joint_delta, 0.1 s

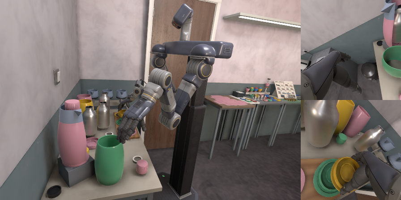R joints 16 -28 28 112 7 -51 10, 243 -433 110, 0 1 -100, 64 -77 -1, 96, tips 14 -14 122, 21 105 124, 4 107 125, -12 102 122, -28 102 104. L joints -3 31 26 112 -8 -103 -13, 481 319 331, -1 0 -100, -96 -27 1, 96, tips 15 12 123, 21 -106 124, 4 -106 125, -13 -107 122, -28 -104 102. Torso joints 689. Base. Camera 701 831 635, -47 -84 -29, -88 47 8

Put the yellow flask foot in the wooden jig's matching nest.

R489573602440535482428494t500523505i499489503m500495501r501498500
